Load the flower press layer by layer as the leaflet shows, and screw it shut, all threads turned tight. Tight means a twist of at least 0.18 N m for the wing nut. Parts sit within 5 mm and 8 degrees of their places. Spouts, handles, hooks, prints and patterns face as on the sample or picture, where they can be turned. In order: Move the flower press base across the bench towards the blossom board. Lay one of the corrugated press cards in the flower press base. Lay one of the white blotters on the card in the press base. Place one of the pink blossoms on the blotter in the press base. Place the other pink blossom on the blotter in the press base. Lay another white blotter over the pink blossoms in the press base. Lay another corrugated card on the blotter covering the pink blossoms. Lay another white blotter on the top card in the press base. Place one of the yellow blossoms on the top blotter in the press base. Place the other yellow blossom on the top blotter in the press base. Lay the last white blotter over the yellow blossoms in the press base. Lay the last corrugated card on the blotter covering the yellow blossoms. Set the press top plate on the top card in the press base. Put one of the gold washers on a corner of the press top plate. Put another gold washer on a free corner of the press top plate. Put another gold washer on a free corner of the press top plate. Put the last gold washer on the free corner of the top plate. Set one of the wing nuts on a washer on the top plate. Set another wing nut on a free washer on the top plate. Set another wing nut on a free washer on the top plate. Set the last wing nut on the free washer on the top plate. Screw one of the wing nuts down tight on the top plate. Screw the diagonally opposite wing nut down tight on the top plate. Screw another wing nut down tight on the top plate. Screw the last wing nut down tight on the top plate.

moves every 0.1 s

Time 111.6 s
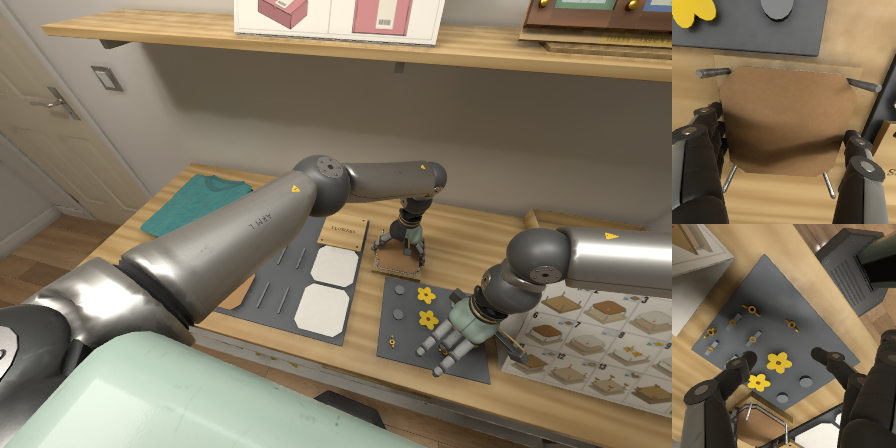C549 R569648294500600500419500442062t500459645i523602630m500539646r477603629e626540266 L552665362501600500403501523126t500579643i523425646m500425646r477426646e493565324 E519549

L498492498t500505497i500495497m500494497r500494497
L498484499t500503499
L498477499t500501499m500497498
L496474498t500499500
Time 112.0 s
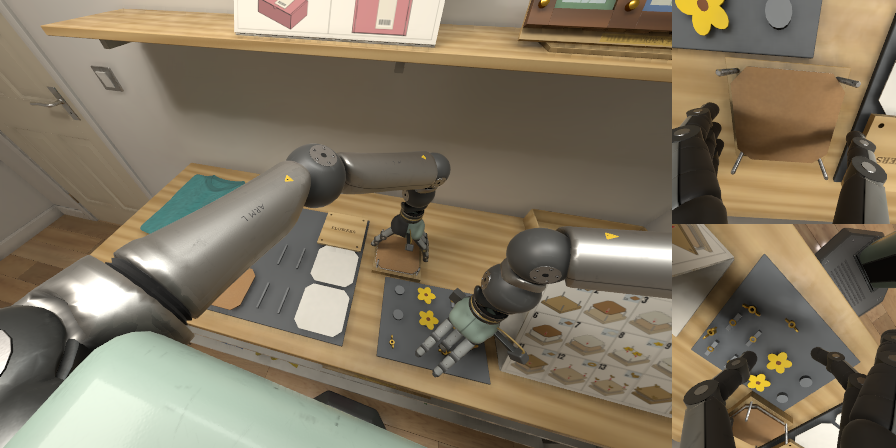C549 R569648294500600500419500442062t500459645i523602630m500539646r477603629e626540266 L551658362501600500403501523126t500582642i523421643m500421643r477420643e491561326 E519549

L484477497i500499500e480481513
L471484494e465482519
L460492492e457484521
L453499491500501500500e452489519
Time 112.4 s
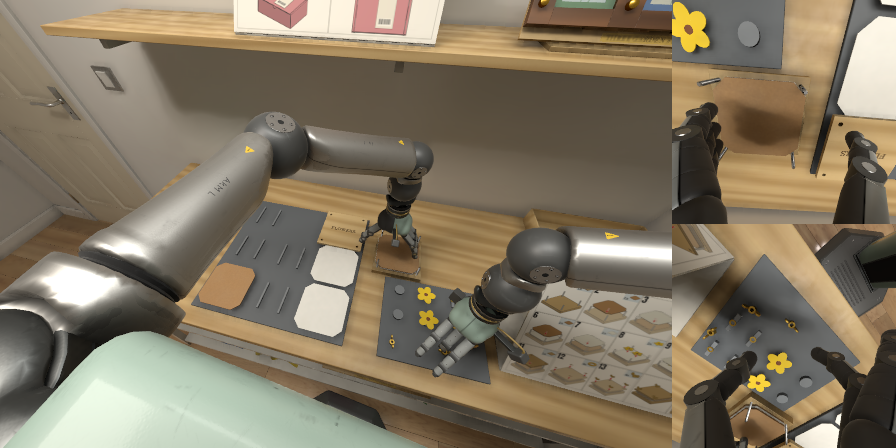C549 R569648294500600500419500442062t500459645i523602630m500539646r477603629e626540266 L541652360501600500403501523126t500581641i523420643m500421643r477420643e476552334 E519549

L450502490e451494514
L451503489e452497511
L451501490
L451502490500501500500
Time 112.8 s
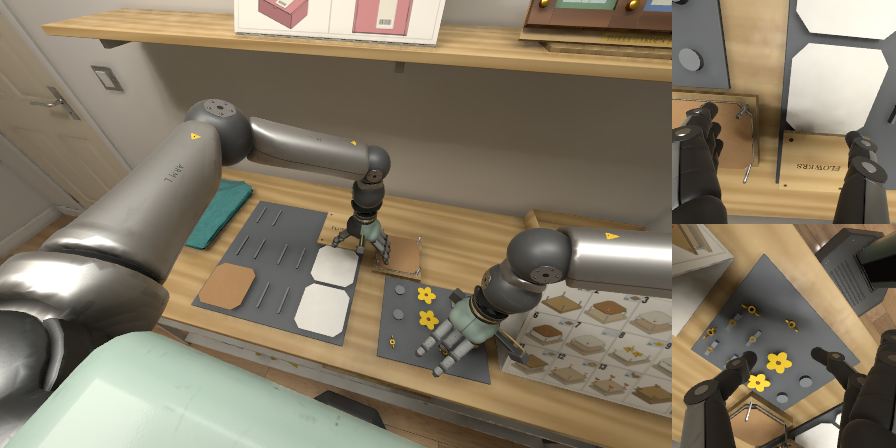C549 R569648294500600500419500442062t500459645i523602630m500539646r477603629e627540266 L517653355502600500403501524126t500581641i523420644m500421643r477420643e454550339 E519549

L455503491
L459504492
L469503494
L480502495
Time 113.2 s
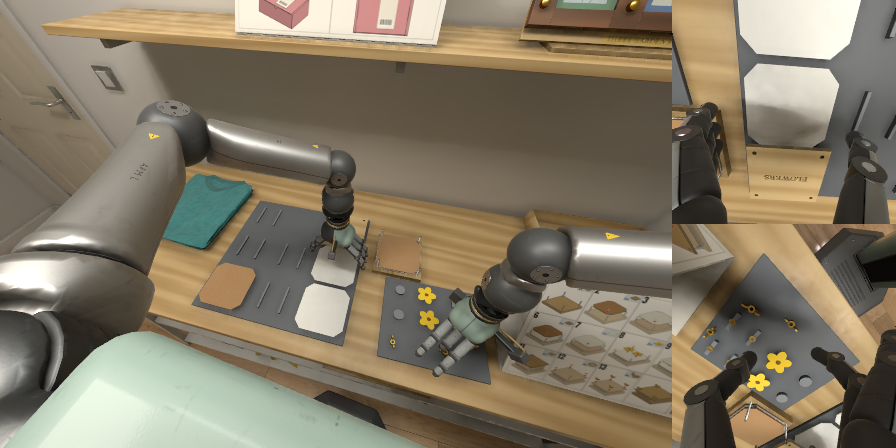C549 R570648294500600500419500442062t500459645i523602630m500539646r477603629e627540266 L502655353502600501403502524126t500581641i523420644m500421643r477420643e437550339 E519549

L491501497
hold
hold
hold
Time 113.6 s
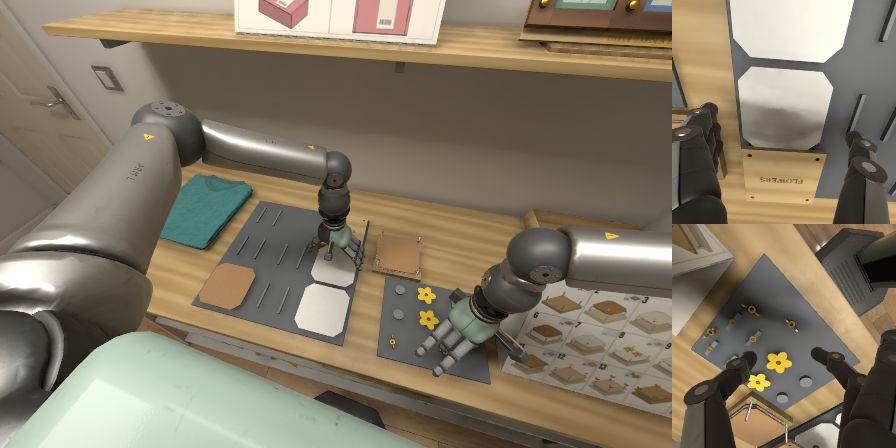C549 R569648294500600500419500442062t500459645i523602630m500539646r477603629e627540266 L500655352502600500403501524126t500581641i523420644m500421643r477420643e435550338 E519549

L499499499
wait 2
L501499500
hold
L500500499
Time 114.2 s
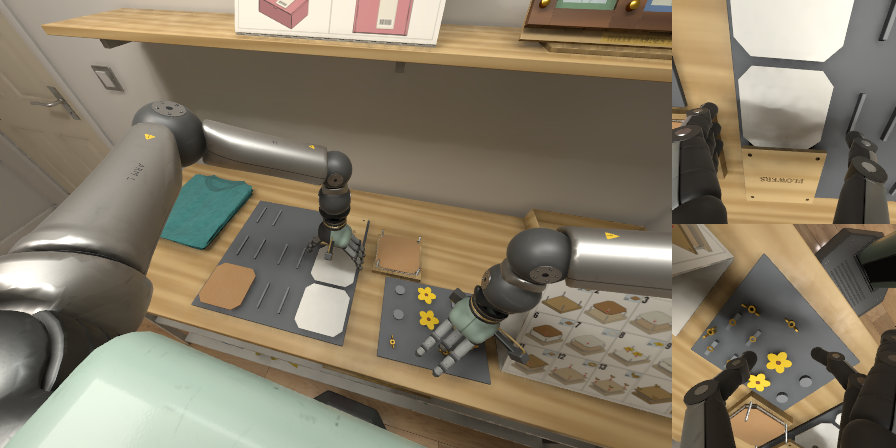C549 R569648294500600500419500442062t500459645i523602630m500539646r477603629e627540266 L501655353502600500403501524126t500581641i523420644m500421643r477420643e435550338 E519549

hold
hold
hold
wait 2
L500505499
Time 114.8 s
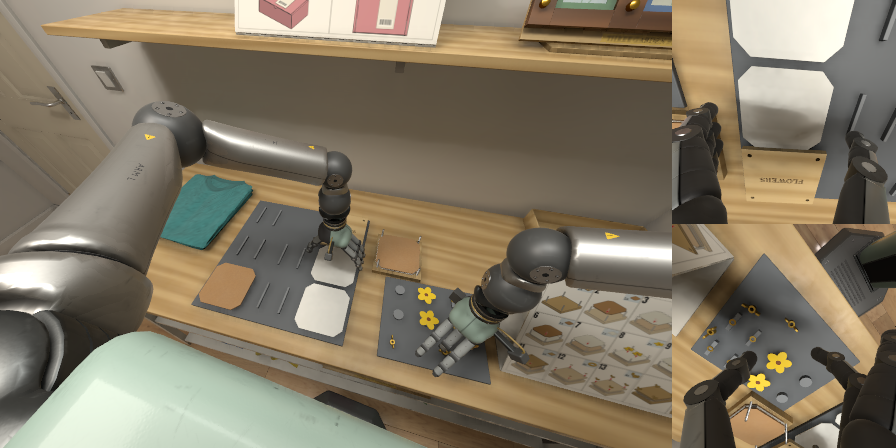C549 R569648294500600500419500442062t500459645i523602630m500539646r477603629e627540266 L501655353502600500403501524126t500581641i523420644m500421643r477420643e435551338 E519549

L500512499e506504501
L501517499
L502519499
L500518499
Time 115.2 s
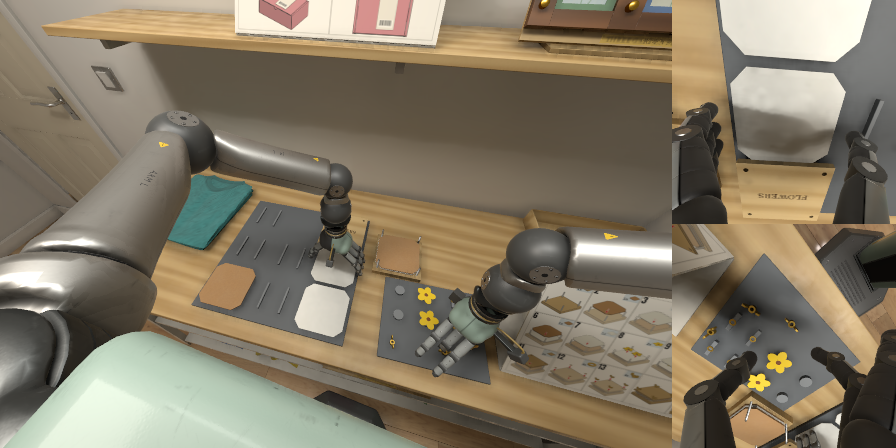C549 R569649294500600500419500442062t500459645i523602630m500539646r477603629e627541266 L501664352501600500403501524126t500581641i523420644m500421643r477420643e437554339 E519549

L499513499
L499511499
L500509499
L500505499
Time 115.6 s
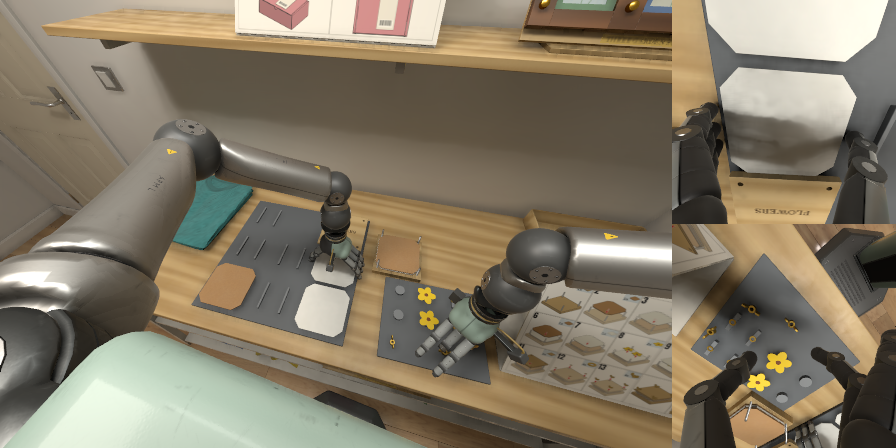C549 R569649294500600500419500442062t500459645i523602630m500539646r477603629e627541266 L501668352501600500403501524126t500581641i523420644m500421643r477420643e438558339 E519549

hold
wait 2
Lt500497502i500504502m500502502r500503502
Lt500496503i500505503m500504503r500504503
Lt500496503i500505503m500505503r500505503
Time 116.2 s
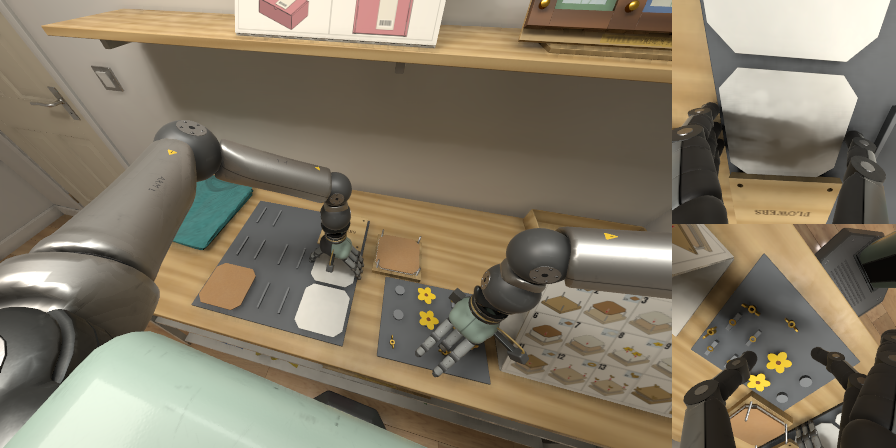C549 R569649294500600500419500442062t500459645i523602630m500539646r477603629e627541266 L501669352501600500403501524126t500581642i523422644m500421644r477422644e438558339 E519549

Lt500495503i500506502m500507502r500506502
Lt500494502i500508501m500508501r500507501
L499500500t500493502m500506501r500506501
Li500504501
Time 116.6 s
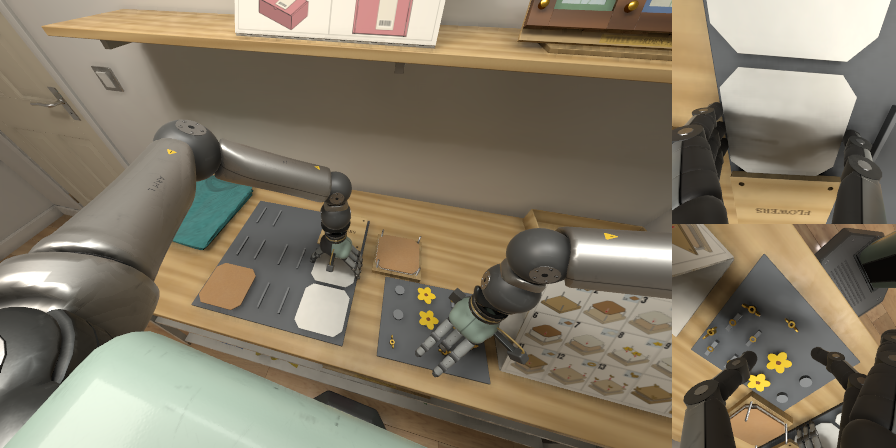C549 R569649295500600500419500442062t500459645i523602630m500539646r477603629e627541266 L501668353502600500403502524126t500578644i523427645m500427646r477427646e438558339 E519549

Lt500501500i500503501r500506501
Lt500500501i500504501m500503501r500503501
Lt500497502i500505502m500504502
L498497499
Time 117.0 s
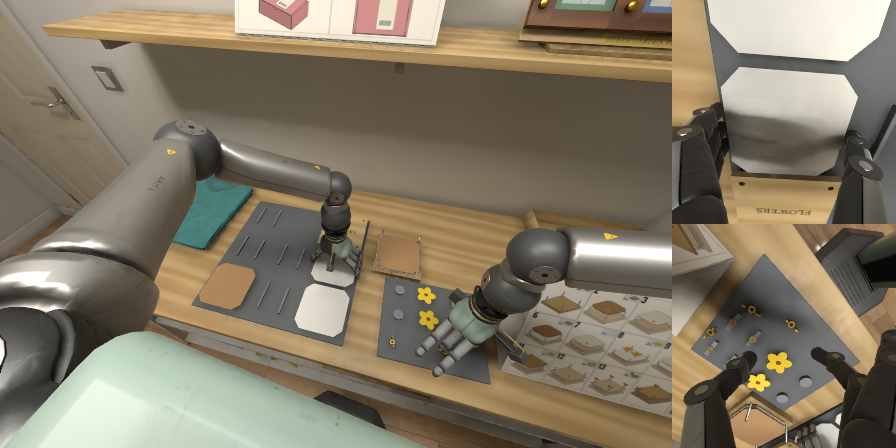C549 R569649295500600500419500442062t500459645i523602630m500539646r477603629e627541266 L501668353502600500403502524126t500579644i523428646m500428646r477429646e438558339 E519549

L498490499t500494502i500505501m500505501r500504501
L499481500
L500473499
L505471500
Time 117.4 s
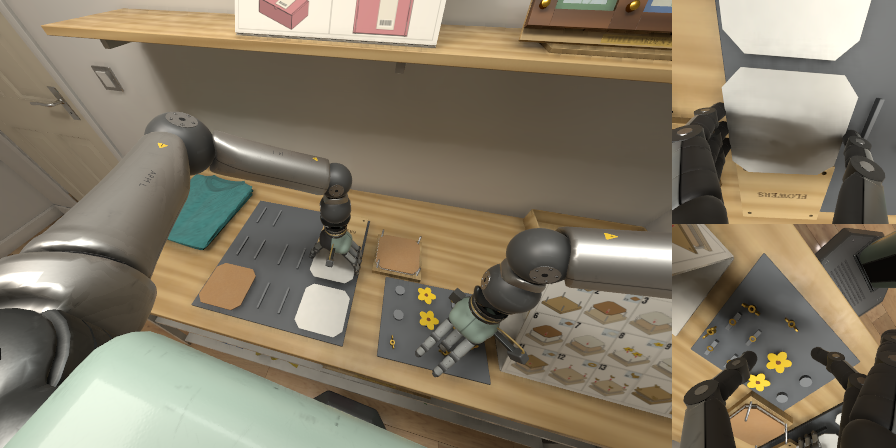C549 R569649294500600500419500442062t500459645i523602630m500539646r477603629e627541266 L501661352502600501403502524126t500578643i523430646m500430646r477430646e437554339 E519549

L515472503
L528480506e527490502
L542490509500499500500e544494501
L548498510
